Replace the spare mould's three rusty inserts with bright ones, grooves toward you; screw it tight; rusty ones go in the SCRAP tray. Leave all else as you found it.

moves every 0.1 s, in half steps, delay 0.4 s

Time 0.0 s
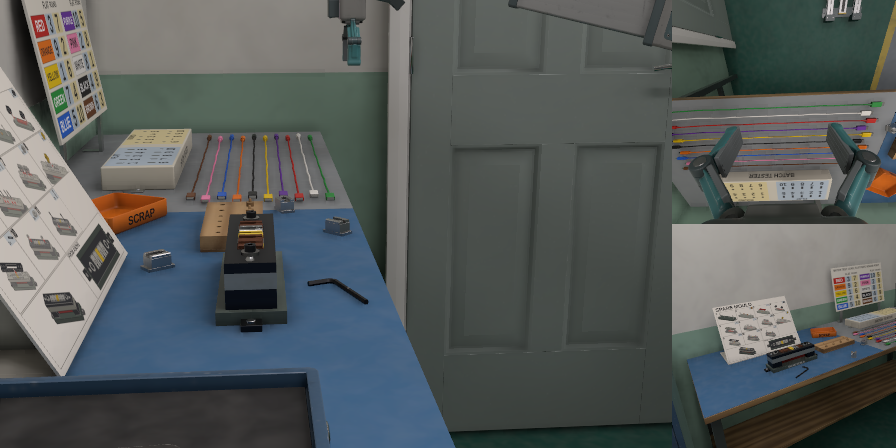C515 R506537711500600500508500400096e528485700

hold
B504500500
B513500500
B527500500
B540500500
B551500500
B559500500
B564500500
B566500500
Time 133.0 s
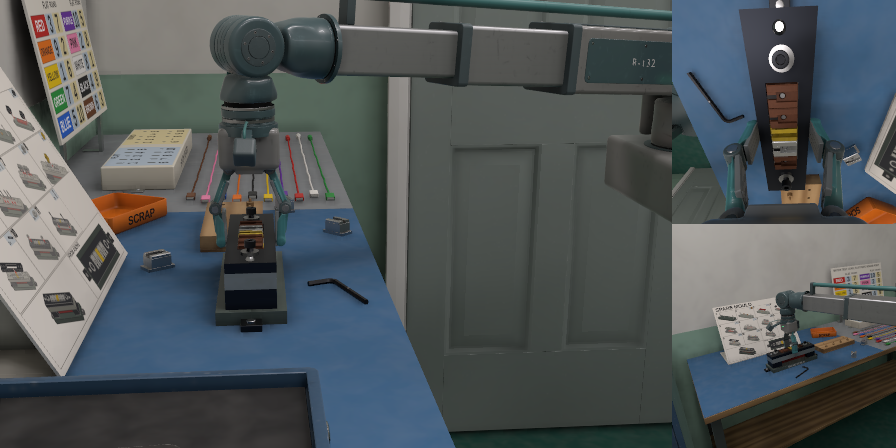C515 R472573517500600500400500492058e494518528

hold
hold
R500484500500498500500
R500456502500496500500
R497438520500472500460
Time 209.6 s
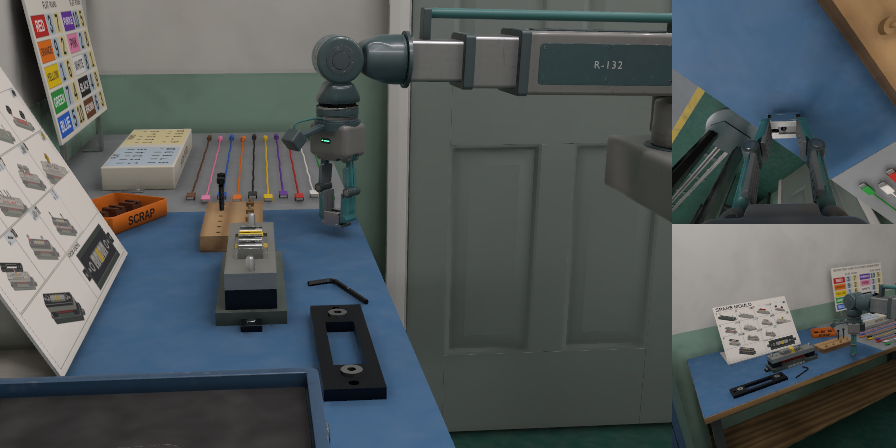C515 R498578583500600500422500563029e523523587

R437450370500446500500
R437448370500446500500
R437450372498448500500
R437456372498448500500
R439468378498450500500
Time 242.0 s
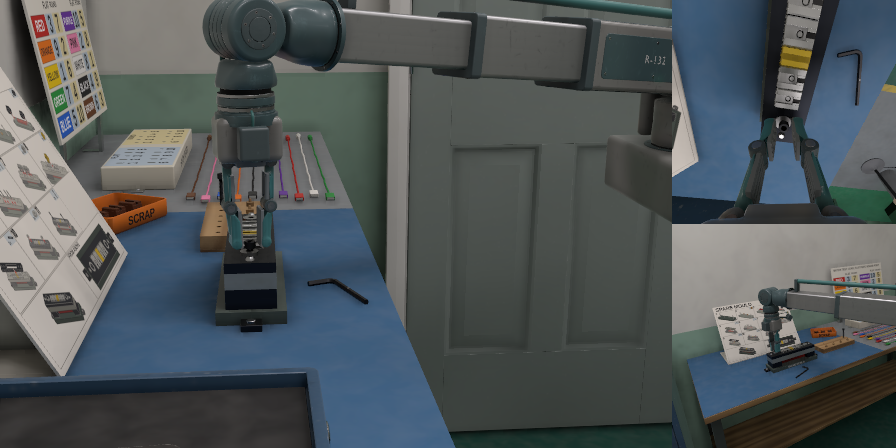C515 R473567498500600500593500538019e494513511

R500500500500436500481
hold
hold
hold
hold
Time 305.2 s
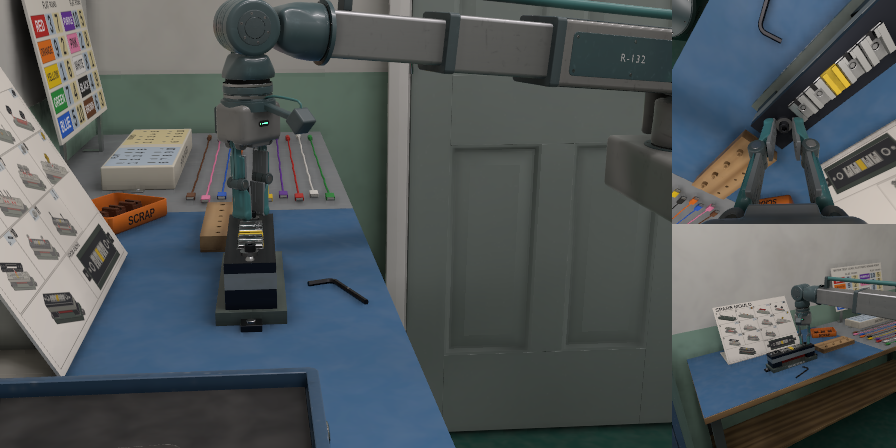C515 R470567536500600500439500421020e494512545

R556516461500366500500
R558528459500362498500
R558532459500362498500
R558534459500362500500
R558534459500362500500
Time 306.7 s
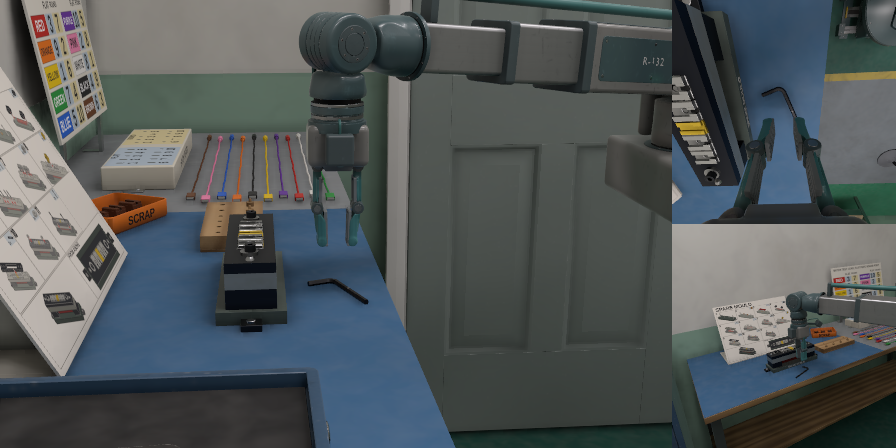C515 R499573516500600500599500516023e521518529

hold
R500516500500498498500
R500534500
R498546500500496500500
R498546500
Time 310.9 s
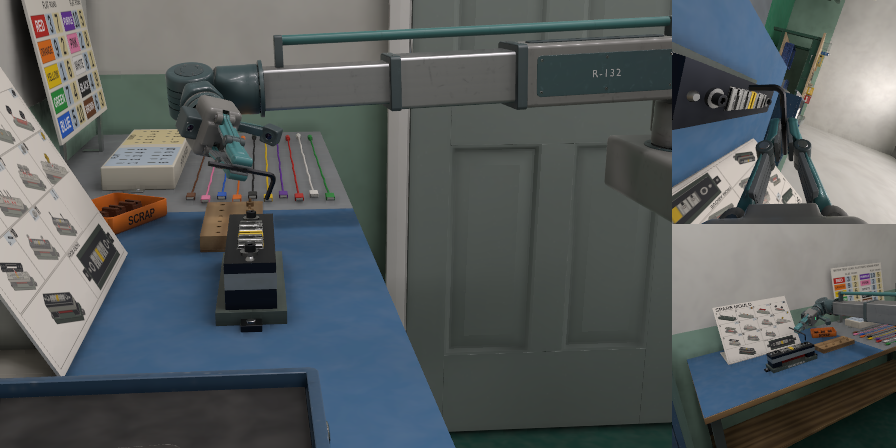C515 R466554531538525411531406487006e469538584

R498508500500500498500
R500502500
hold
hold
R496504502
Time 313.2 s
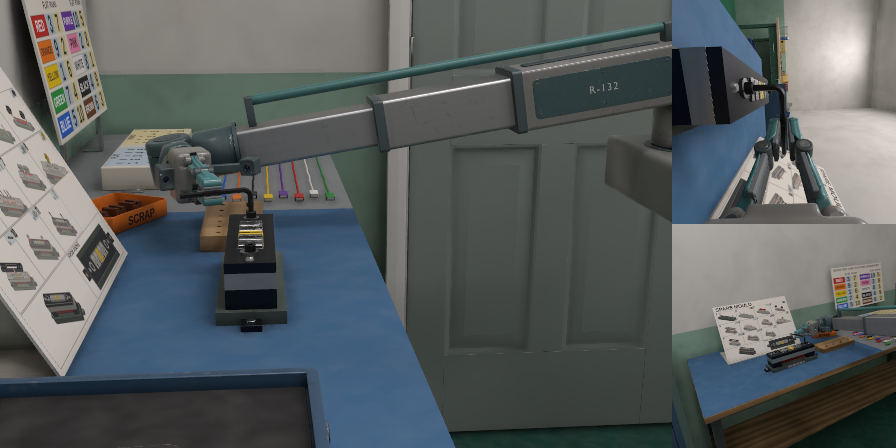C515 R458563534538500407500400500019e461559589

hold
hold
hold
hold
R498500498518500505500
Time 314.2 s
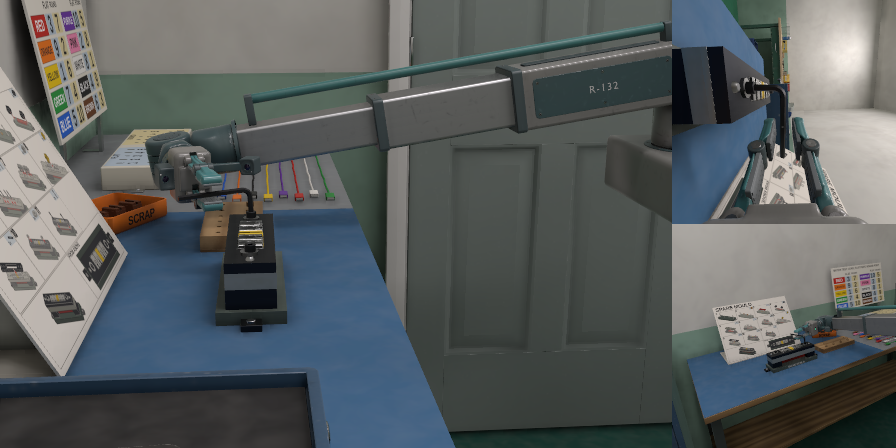C515 R457563534538504407501400496020e461558589

R496498494577496526500
R498498496577496528500
R498498494574494530500
R498498494574494530500
R498498494574494530500
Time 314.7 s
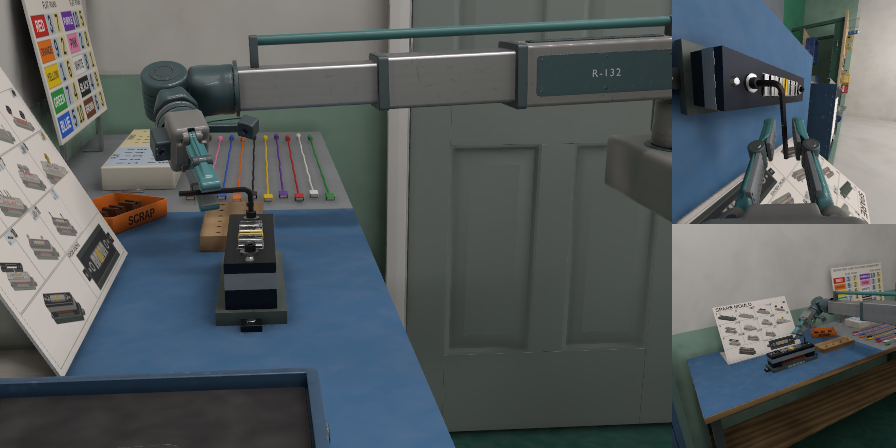C515 R457563533534556424516417446020e462531579

R498500494574496530500
R498500494574496532500
R498500496572496530500
R498500496559496523500
R498500498541496516500
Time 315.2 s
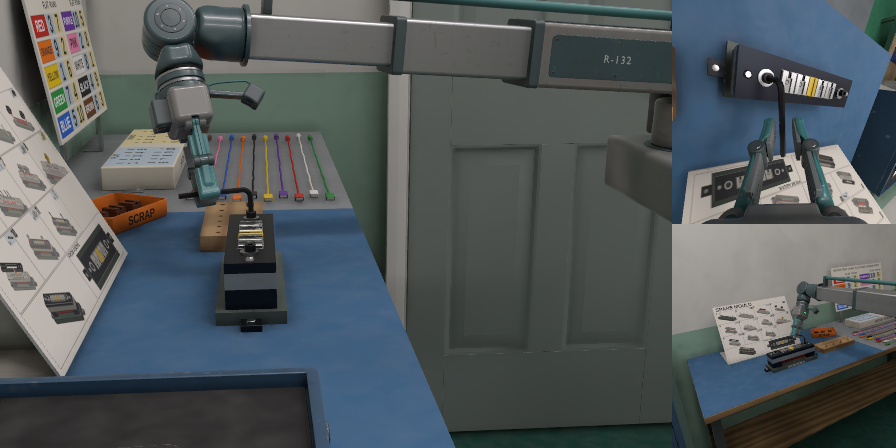C515 R457563531523589460531454417020e467516563

R498500500522498509500
R500500500510498505480
hold
hold
hold
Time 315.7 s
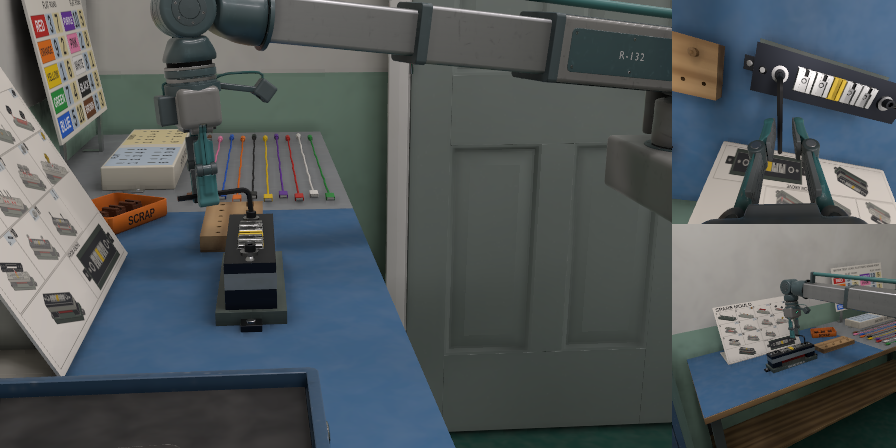C515 R456563531507600501537498407020e475509539

hold
hold
hold
hold
R502496502498500506500
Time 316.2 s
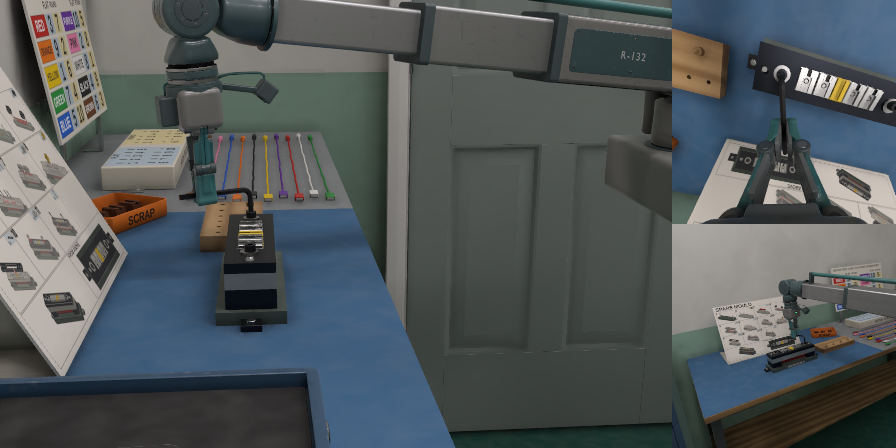C515 R456563531506600502538500407004e476509539

R504494504495506512500
R501494516495530514500
R496496530497560510500
R496500542500582502500
R497502546500592500500
R505502548500596500500
R511500547500596500500
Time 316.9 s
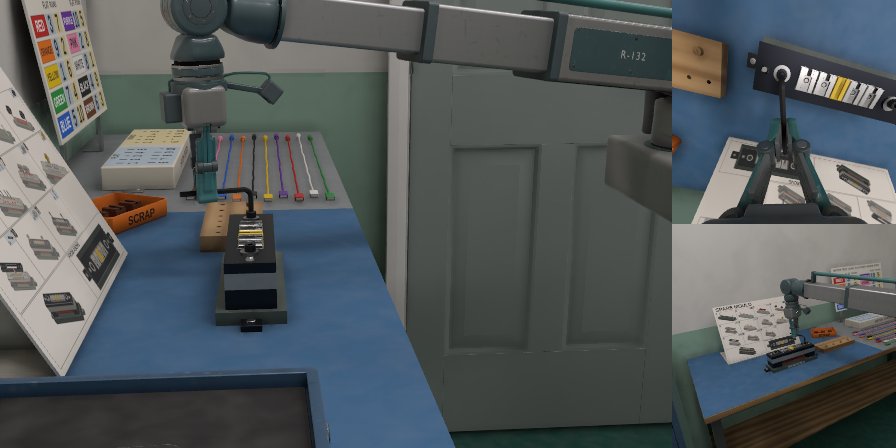C515 R456562531501600501534500406004e479508540

R517502545502598500500
R524502543502598498500
R530500540502598498500
R534500536500598498500
R538500530502598500500
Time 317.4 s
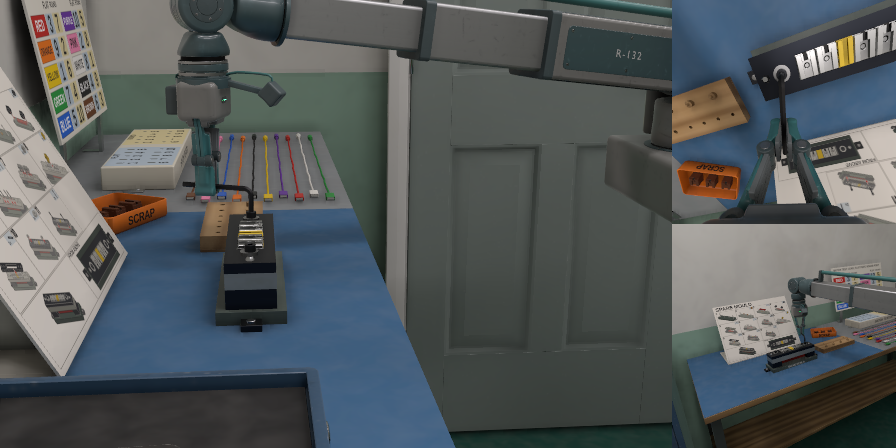C515 R456562540499600499475499403004e480508549

R543500524502598500500
R547500519502598500500
R549500513502600498500
R552500507500600498500
R550500501500596498500
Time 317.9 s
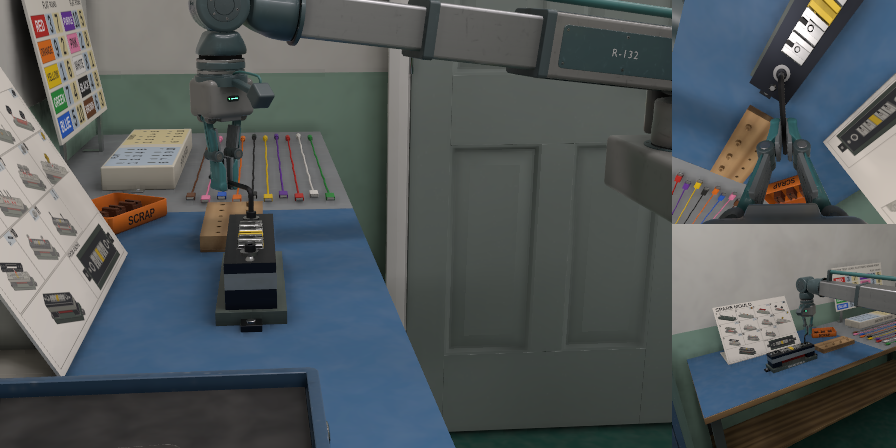C515 R462562549500600499417499445004e487508557

R538500498500572498500
hold
hold
R508498496
R506498496502506500500
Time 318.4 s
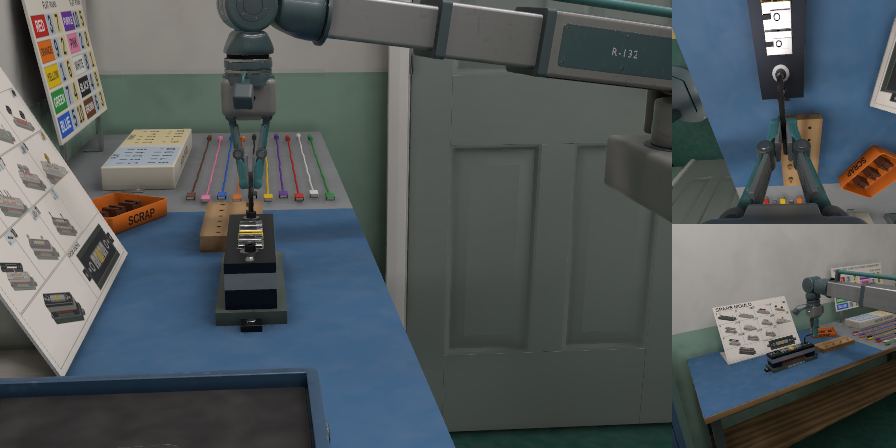C515 R470562551499600499400499500005e494508559

hold
hold
hold
R514498495500524498500
R525498491500544498500
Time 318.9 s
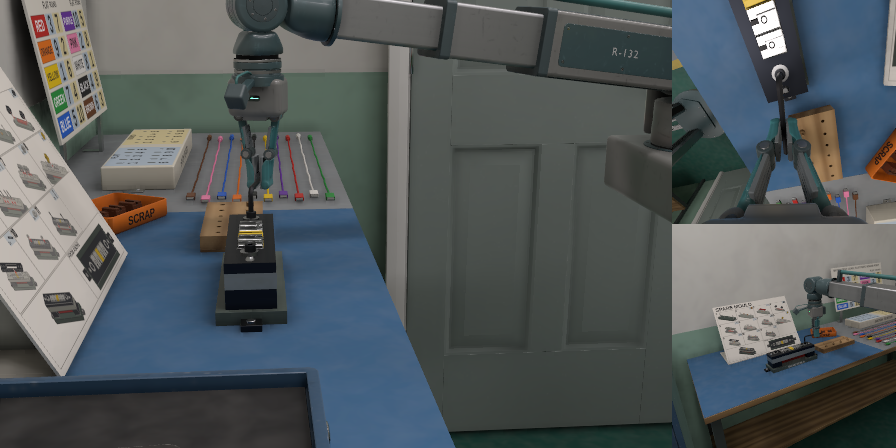C515 R472562551500600499401500517005e496508559

R533498488500560498500
R533498484500562498500
R527498485500546498500
R519498489500528498500
hold
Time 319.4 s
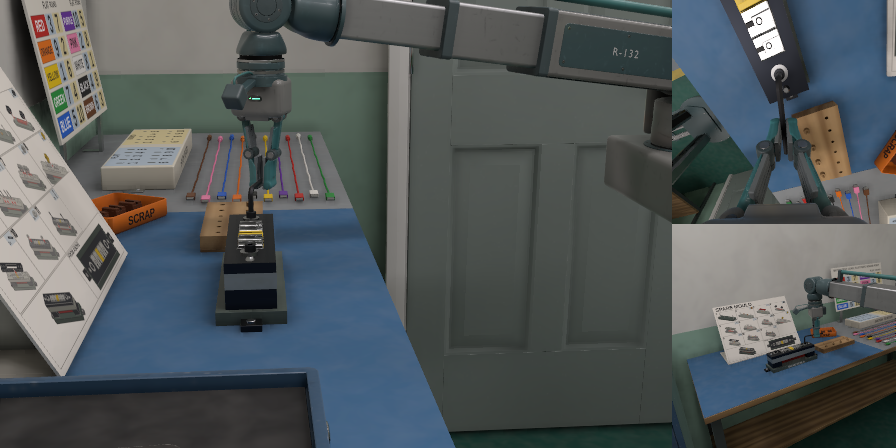C515 R474562551499600500404499529005e497508559

hold
hold
hold
R498498498500484498500
R492498502500468498500
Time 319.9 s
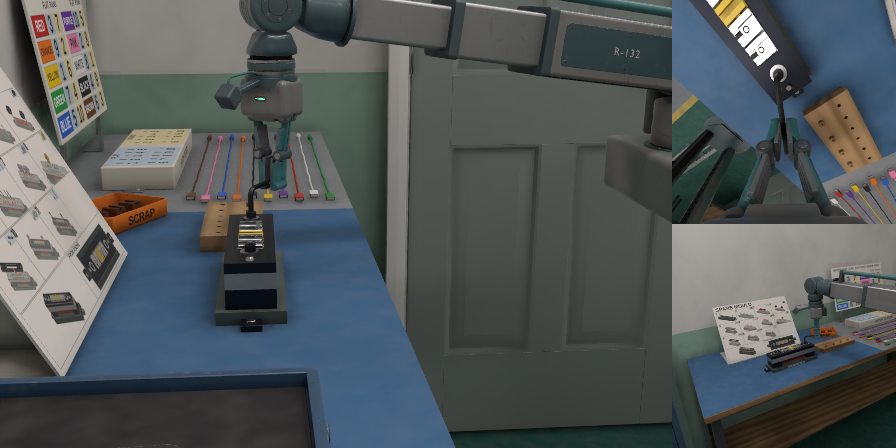C515 R477562550499600500413499550006e501508557

R490494501500468500500
R492492502500478500500
R496488500
R498486498498496500500
hold
R500494500
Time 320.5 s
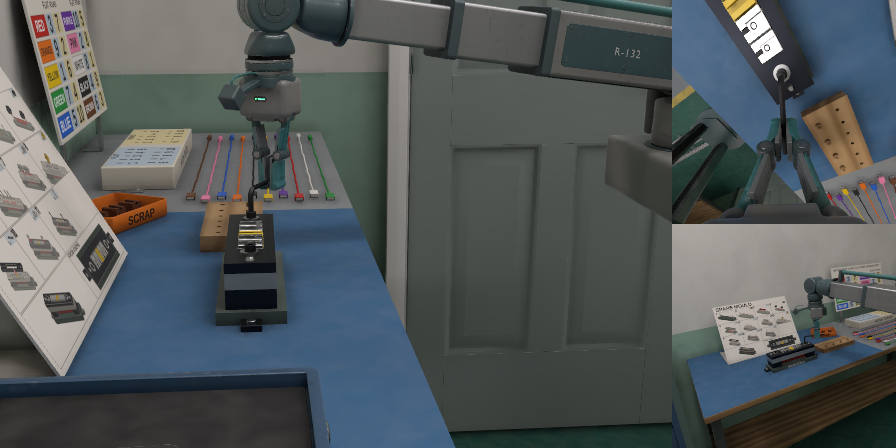C515 R476562550500600501407500538004e499508557

hold
hold
hold
R501482488500478500500
R502468472500454500500
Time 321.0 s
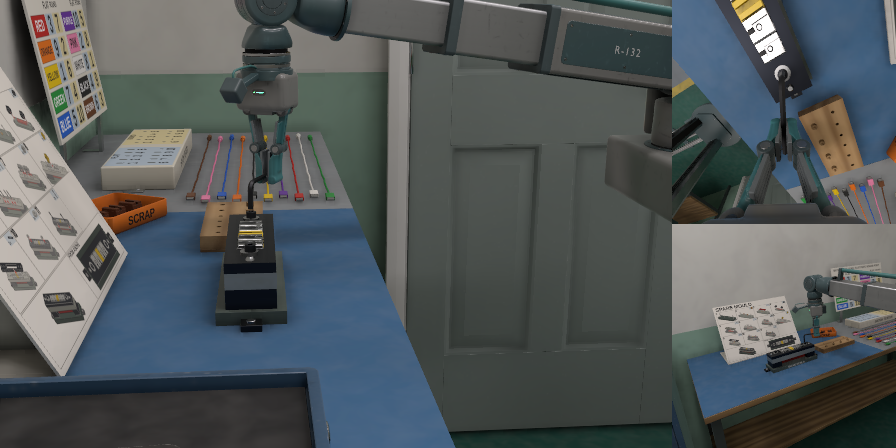C515 R475560550500600500406500535004e499507558

R503468452500418500500
R504480436500392500500
R502492426500374500500
R502498420500366500500
R504500420498364500500
R504500420498364500500
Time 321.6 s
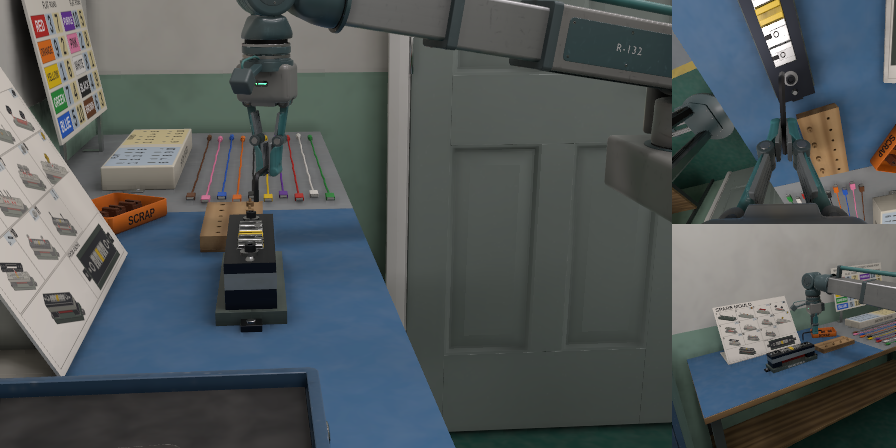C515 R476556545500600500400500508004e499503552

R504500420498364500500
R504500420500362500500
R504500420500362500500
R504500420500362500500
R504500420500364500500
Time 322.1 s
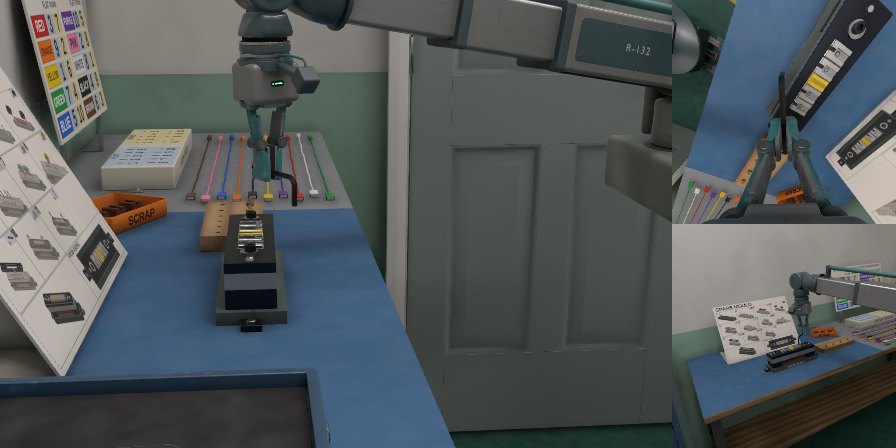C515 R476555530500600500433500426004e499503538

R504500420498364500500
R504500420498364500500
R506500420498362500500
R504500420500362500500
R504500420500362500500
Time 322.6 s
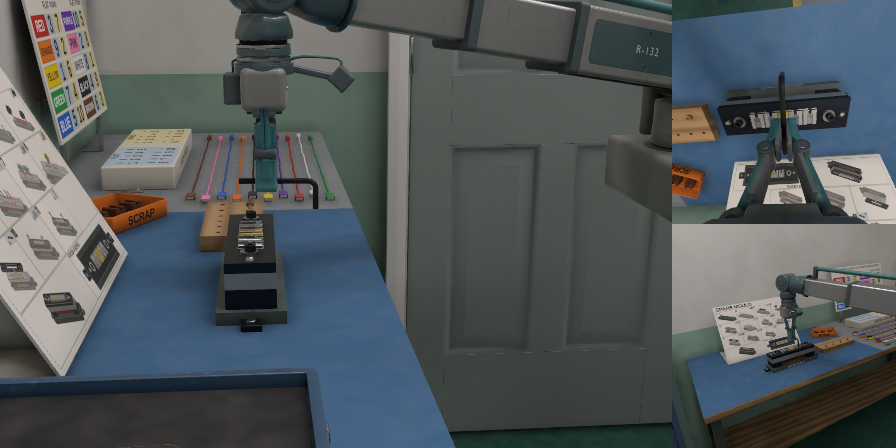C515 R477555515500600500513500401004e499502527

R504500420500362500500
R504504422500366500500
R506514430500380502500
R503524442500400502500
R502522462500434500500
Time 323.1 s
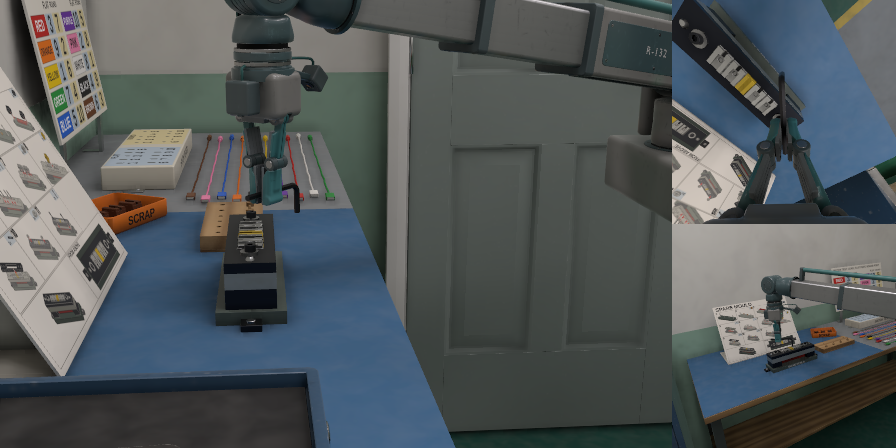C515 R478555499500600500588500453004e499502512

hold
R500504494498486500500
hold
hold
R500500500500500500500
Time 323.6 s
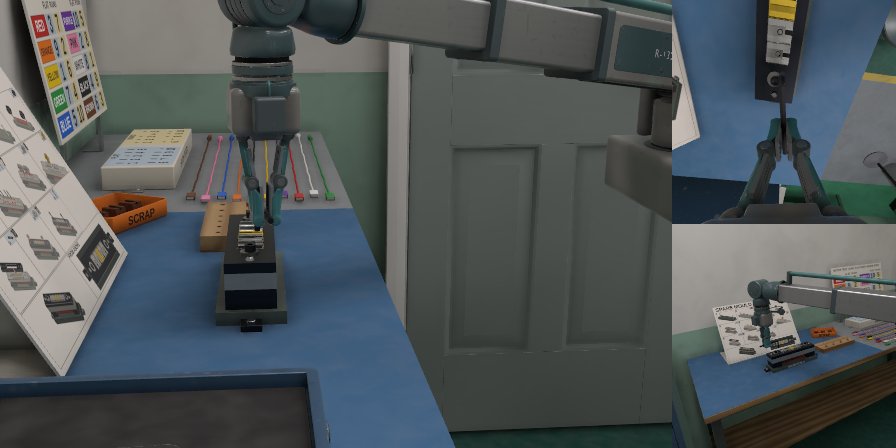C515 R479559485500600500595500531004e499505500

R500506496510500503500
R499520490524500507500
R499526486528500510500
R499524488522500507500
hold
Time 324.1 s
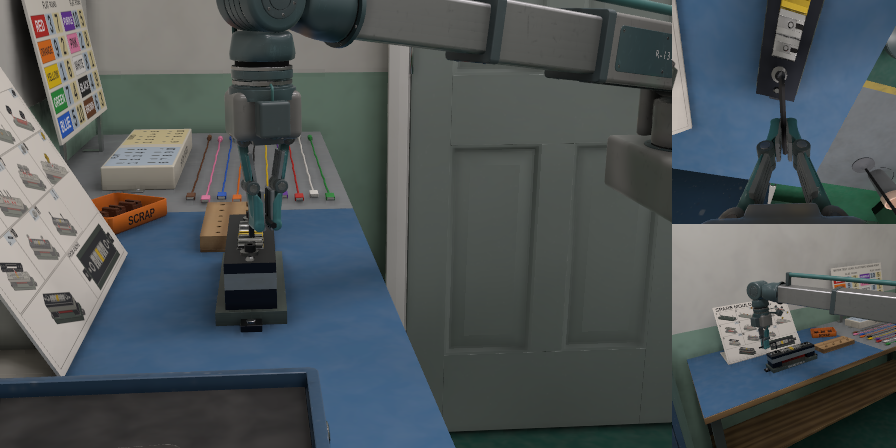C515 R479559485500600499594500534004e499505499

R500506496504500502500
R502502496
R502500494
R500496498494500498500
R500494502488500495500
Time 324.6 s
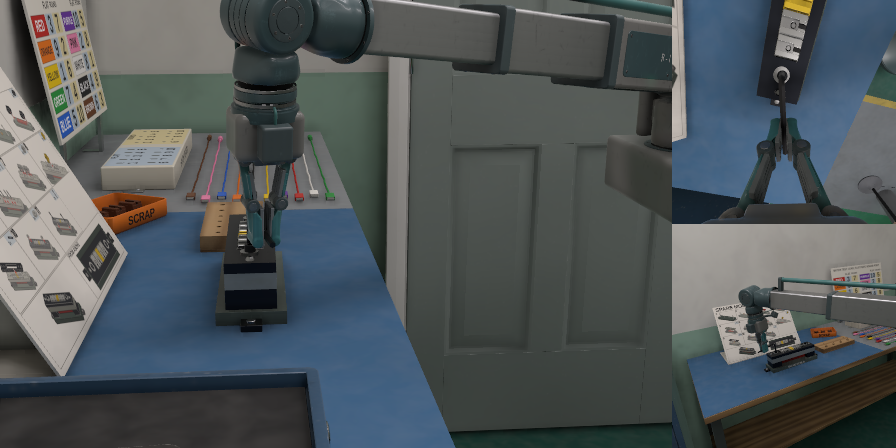C515 R479563483496599513594500534004e500509492

R498492506482500493500
R498490508478500493500
R498492508482500493500
R498494506488500495500
hold
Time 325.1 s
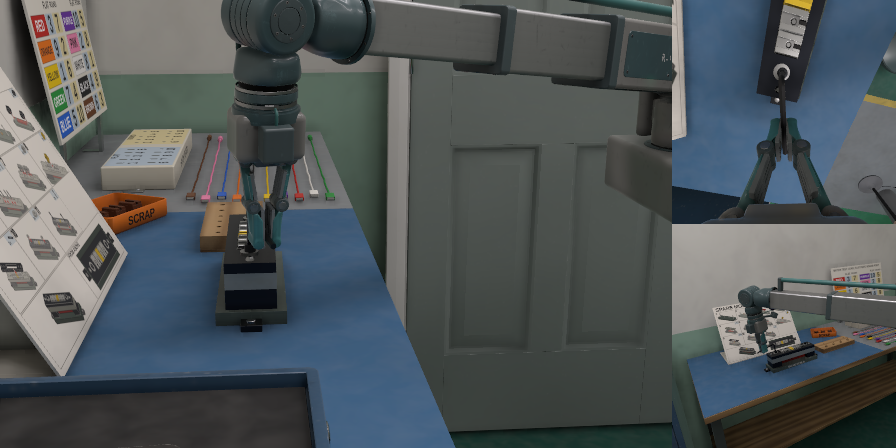C515 R479562483496599510594500535004e500508493

hold
hold
R500502500
R498504500500504500500
R486506497500528500500
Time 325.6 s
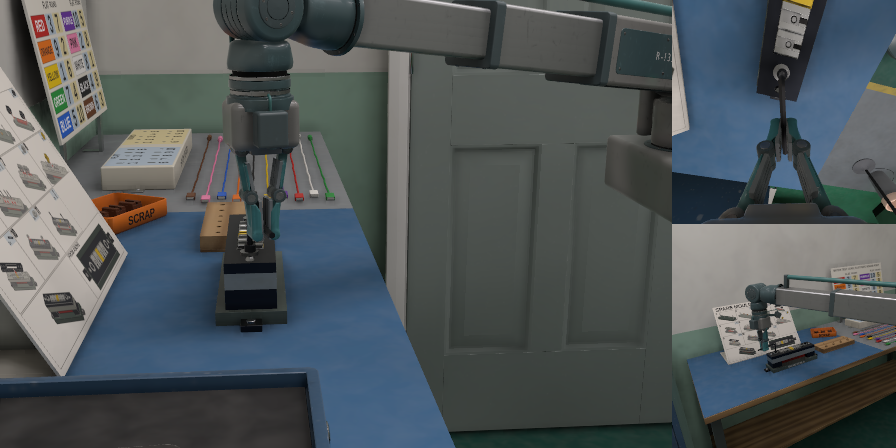C515 R478561484500600500594500534004e498507498

R474506495500554500500
R462504496500574500500
R458504500500584500500
R456504506498586500500
R455504510500588502500
R457504516500588502500
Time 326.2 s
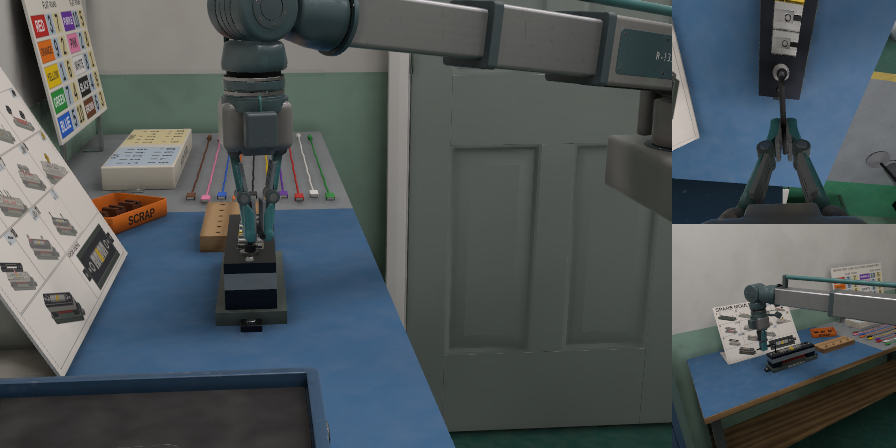C515 R476561483500600500598500519004e497507498

R459504520500588502500
R462504526500588500500
R466504530500588500500
R470504534500588500500
R474504535500584500500
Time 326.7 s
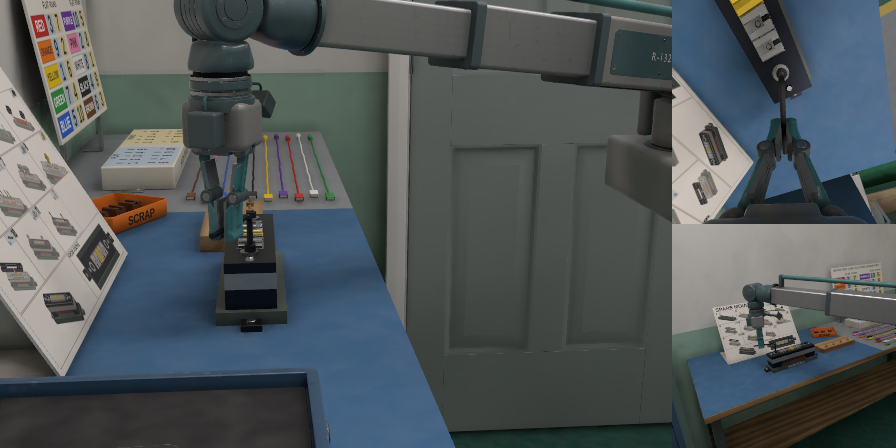C515 R468561484500600500592500461004e489507498

R484504527500560500500
R493504518500534500500
hold
hold
R502504502
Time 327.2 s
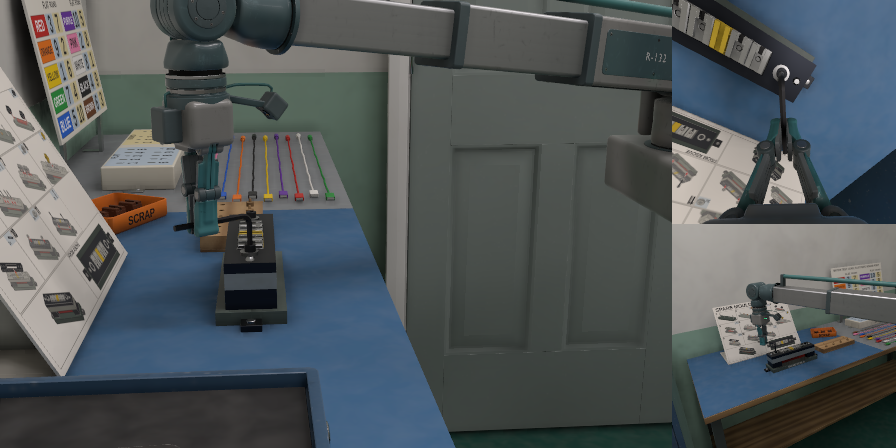C515 R461561490500600499551499414004e481507504

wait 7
R502498502
R502492502500502502500
R502486502498502506500
R502484502495500510500
hold
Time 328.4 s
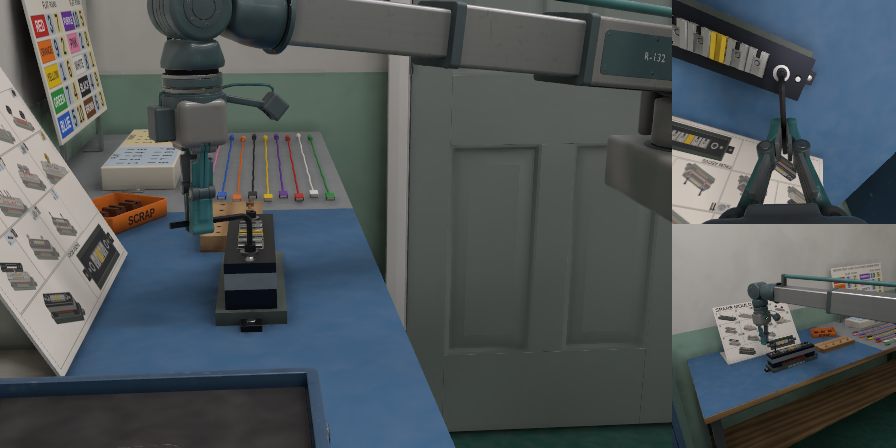C515 R460561491500600500546500411004e481507504

R500494500
hold
hold
hold
R498512498507500486500
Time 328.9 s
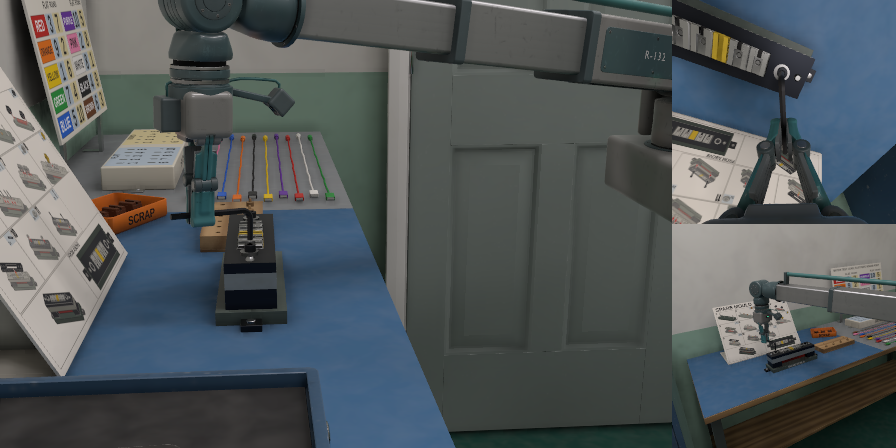C515 R461559491496600498546500411004e484506505

R494524496513500475500
R494526496513500475500
R494520498
R498508500
R498504500
R496502498
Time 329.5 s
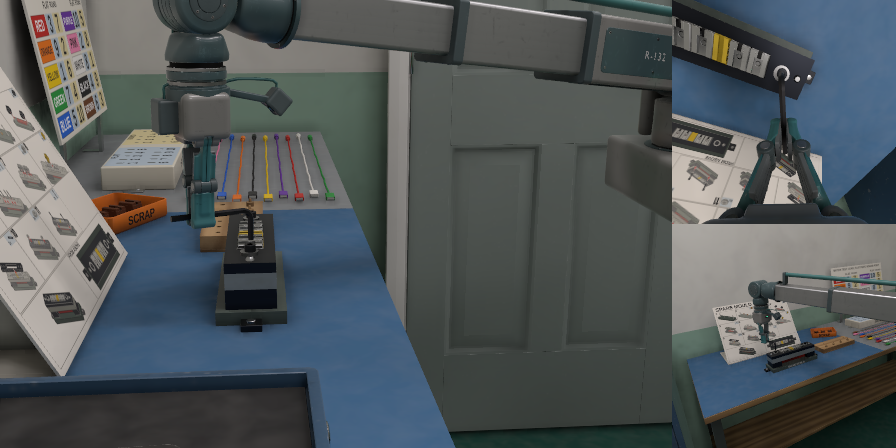C515 R460561491503600502546500411004e478508502

R494502498500500502500
R498498498496500508500
R502494500493500516500
R504492502489500521500
R506490502489500521500
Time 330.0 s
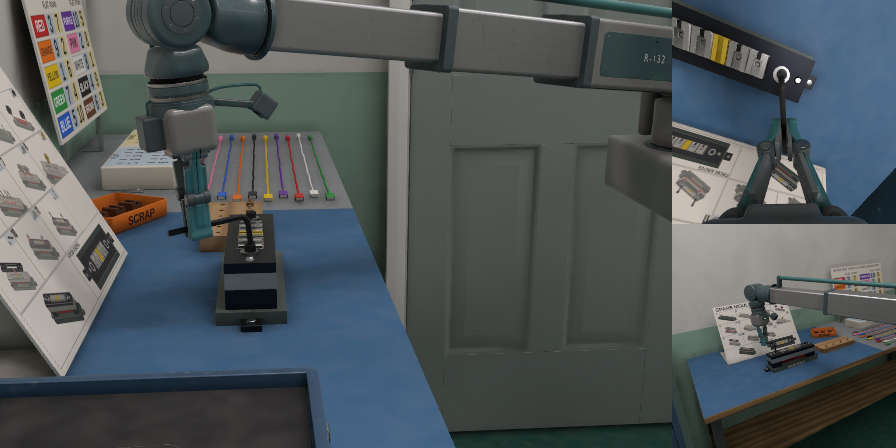C515 R460563490508600504546500411004e476509501

R504494502491502516500
hold
R500500500498500504500
hold
hold
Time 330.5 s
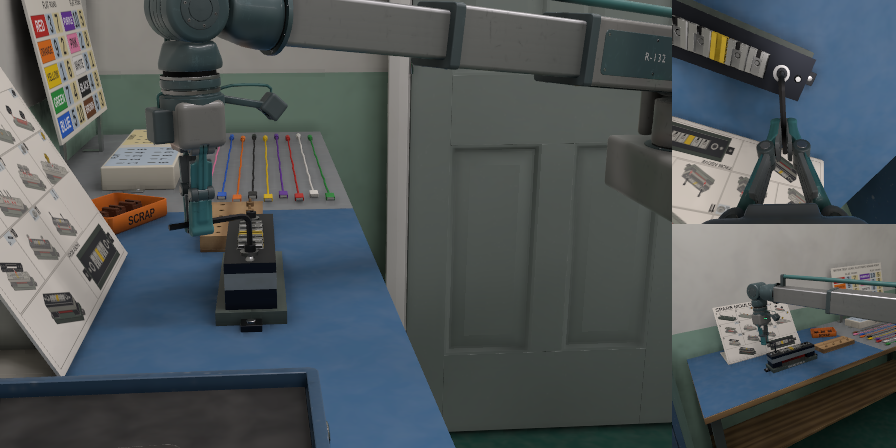C515 R460561491499600499546500411004e483507505

hold
R500498500
R500496496500496500500
R507502486507472490500
R511510475513448481500
R511516475515450481500
R507514482509468486500
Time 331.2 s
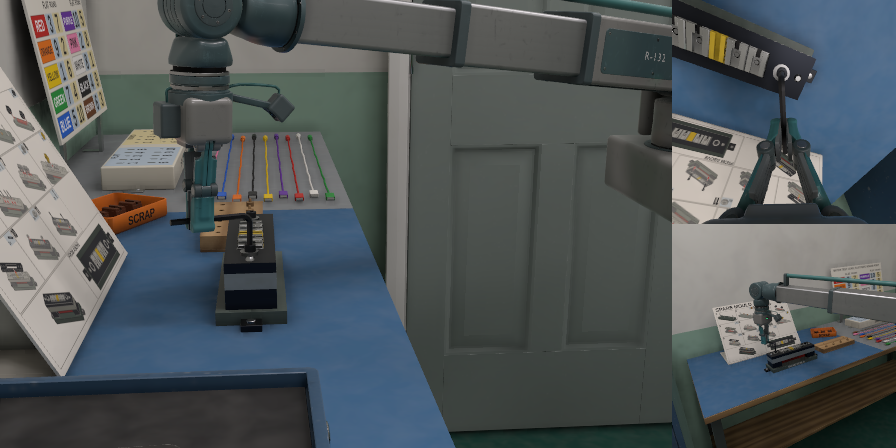C515 R460561491496600498546500411004e483507505

R502508492
R498504496500496498500
hold
R496502496498500502500
R498498498494500508500
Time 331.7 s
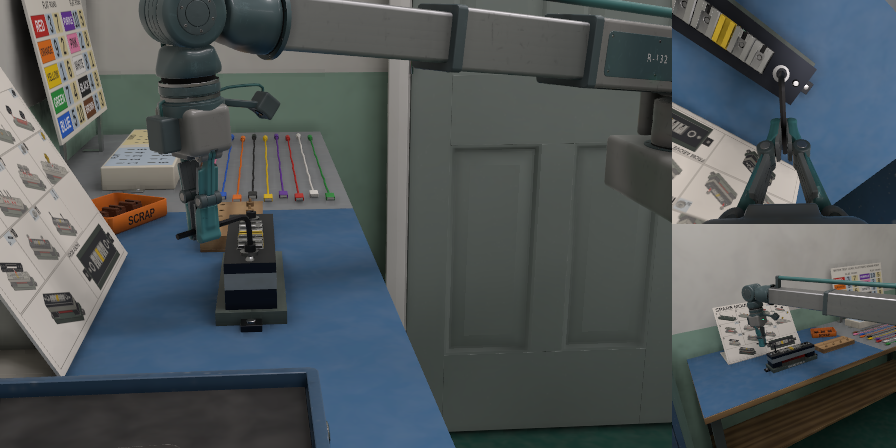C515 R462563487505600505566500425004e480508498

R500494500487500513500
R502492502485500517500
R504492504483500519500
R504494504
hold
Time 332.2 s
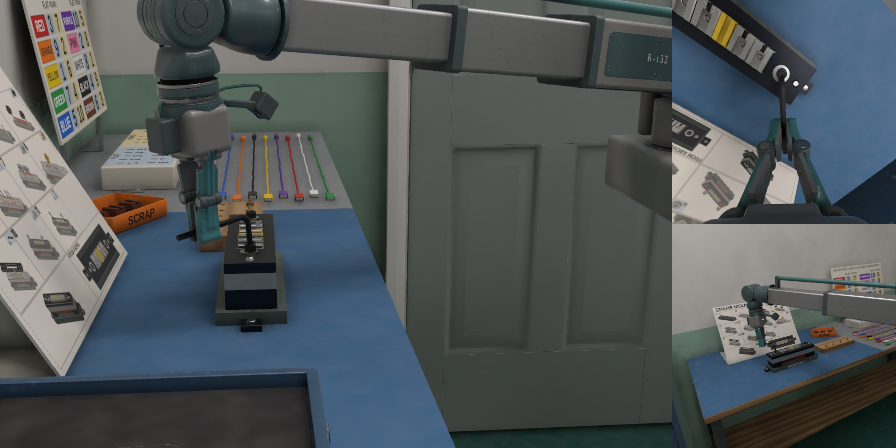C515 R462562487504600503567500426004e480508499

R500500500496502504500
hold
hold
hold
R500498498
